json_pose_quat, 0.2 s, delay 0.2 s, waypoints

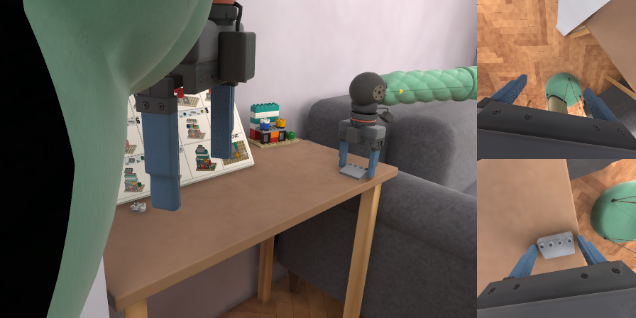R 557 -282 761, 0 0 -100, -98 17 0, 78. L 406 433 995, 0 0 -100, 41 -91 0, 110. Base. Camera 177 645 1113, 62 -71 -34, -75 -66 3
{"right": {"position": [0.557, -0.282, 0.761], "rotation": [0.000, -0.643, 0.766, 0.001], "gripper": 0.078}, "left": {"position": [0.406, 0.433, 0.995], "rotation": [0.002, 0.978, 0.208, -0.002], "gripper": 0.110}, "base": [0.000, 0.000, 0.000]}

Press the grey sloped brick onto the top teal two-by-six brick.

{"right": {"position": [0.556, -0.283, 0.760], "rotation": [0.001, -0.643, 0.766, 0.003], "gripper": 0.038}, "left": {"position": [0.406, 0.434, 0.995], "rotation": [0.001, 0.979, 0.206, -0.002]}, "base": [0.000, 0.000, 0.001]}
